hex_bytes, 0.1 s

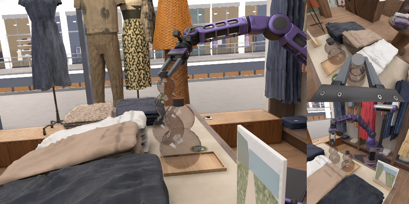R 39 112 984, -53 57 -62, -76 1 65, 38. Camera 401, -1 22 98, 100 6 0

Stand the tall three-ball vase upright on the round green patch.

8258017E7800800800A76
